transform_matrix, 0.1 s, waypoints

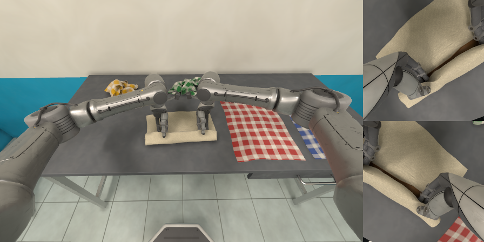R 562 -100 835, -72 -6 -70, 69 7 -72, 11, tips 16 38 134, 25 65 136, 7 65 135, -11 60 131. L 547 82 834, -72 -6 -69, -69 -6 72, 15, tips 16 -35 135, 24 -66 135, 6 -67 135, -11 -67 131. Base. Head 0 48. Camera 135 0 1386, 67 0 -75, 0 -100 0
right matrix: -0.089 0.693 -0.715 0.562 0.996 0.065 -0.061 -0.100 0.004 -0.718 -0.696 0.835; gripper: 0.011; thumb: 0.016 0.038 0.134; index: 0.025 0.065 0.136; middle: 0.007 0.065 0.135; ring: -0.011 0.060 0.131
left matrix: 0.084 -0.692 -0.717 0.547 -0.996 -0.061 -0.058 0.082 -0.003 0.720 -0.694 0.834; gripper: 0.015; thumb: 0.016 -0.035 0.135; index: 0.024 -0.066 0.135; middle: 0.006 -0.067 0.135; ring: -0.011 -0.067 0.131
base: 0.000 0.000 0.000
head: 0.001 0.838

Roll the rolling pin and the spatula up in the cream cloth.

right matrix: -0.089 0.699 -0.710 0.561 0.996 0.062 -0.064 -0.100 -0.001 -0.713 -0.701 0.835; thumb: 0.016 0.039 0.133; index: 0.025 0.065 0.135; middle: 0.007 0.066 0.136; ring: -0.011 0.062 0.131
left matrix: 0.084 -0.691 -0.718 0.547 -0.996 -0.060 -0.059 0.082 -0.003 0.721 -0.693 0.834; thumb: 0.016 -0.036 0.135; index: 0.024 -0.065 0.134; middle: 0.006 -0.069 0.135; ring: -0.011 -0.068 0.131
base: -0.001 0.000 0.000
head: -0.001 0.837
